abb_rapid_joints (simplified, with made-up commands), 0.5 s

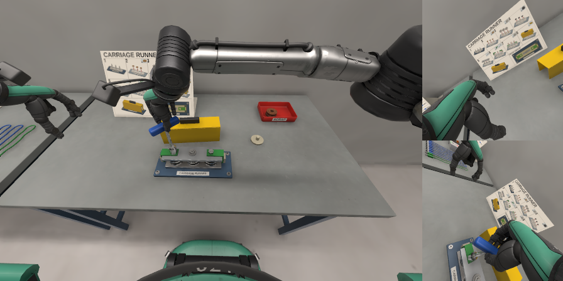R joints 105 15 -89 105 69 -67 54, 429 143 1012, 0 0 -100, 74 67 0, 15, tips 15 30 124, 20 59 126, 4 60 125, -13 60 123, -28 60 110. L joints 103 103 -85 125 76 -68 34, 426 418 1017, 0 0 -100, -99 -16 0, 72, tips 15 -3 124, 24 -90 125, 6 -90 125, -10 -40 66, -22 -39 59. Torso joints 239. Base. Camera 139 2 1287, 65 2 -76, 2 -100 0
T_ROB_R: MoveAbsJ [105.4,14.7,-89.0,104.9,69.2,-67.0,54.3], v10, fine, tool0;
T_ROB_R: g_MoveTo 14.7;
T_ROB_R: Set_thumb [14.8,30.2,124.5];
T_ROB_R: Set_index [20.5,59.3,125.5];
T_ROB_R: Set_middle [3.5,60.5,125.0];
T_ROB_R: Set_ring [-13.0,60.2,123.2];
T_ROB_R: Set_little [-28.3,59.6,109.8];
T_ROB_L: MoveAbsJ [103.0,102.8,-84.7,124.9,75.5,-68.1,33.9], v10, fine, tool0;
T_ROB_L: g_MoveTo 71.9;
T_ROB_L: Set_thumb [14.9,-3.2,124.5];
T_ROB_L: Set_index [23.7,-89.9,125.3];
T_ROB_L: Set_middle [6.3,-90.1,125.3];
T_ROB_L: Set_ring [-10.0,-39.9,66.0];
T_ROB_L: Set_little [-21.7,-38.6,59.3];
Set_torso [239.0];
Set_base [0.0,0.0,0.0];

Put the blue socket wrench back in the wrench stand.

T_ROB_R: MoveAbsJ [106.3,15.1,-87.3,104.4,71.7,-67.5,51.1], v30, fine, tool0;
T_ROB_R: g_MoveTo 0.3;
T_ROB_R: Set_thumb [17.9,60.0,113.0];
T_ROB_R: Set_index [19.9,44.6,120.2];
T_ROB_R: Set_middle [3.8,54.9,122.5];
T_ROB_R: Set_ring [-12.0,52.1,120.3];
T_ROB_R: Set_little [-27.4,56.4,109.0];
T_ROB_L: MoveAbsJ [103.1,103.0,-84.7,125.1,75.5,-68.1,33.9], v10, fine, tool0;
T_ROB_L: g_MoveTo 71.8;
T_ROB_L: Set_thumb [14.9,-3.4,124.5];
T_ROB_L: Set_index [23.6,-90.1,125.3];
T_ROB_L: Set_middle [6.3,-90.3,125.3];
T_ROB_L: Set_ring [-10.1,-40.0,66.2];
T_ROB_L: Set_little [-21.3,-38.9,58.6];
